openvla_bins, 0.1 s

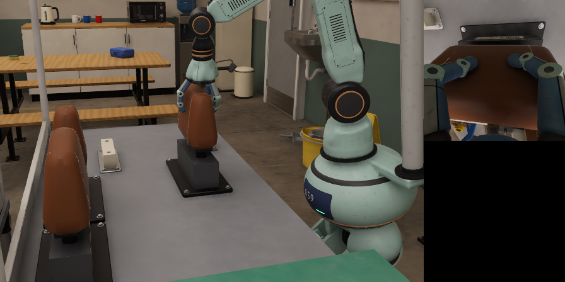R -26 -104 1377, 1 89 45, -30 43 -85, 71, tips 0 -37 145, 32 12 146, -53 26 146. Base. Camera 566, 1 -95 -31

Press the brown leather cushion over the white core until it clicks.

127 132 129 128 128 128 101 128 128 128 128 128 128 128 128 128 128 128 128
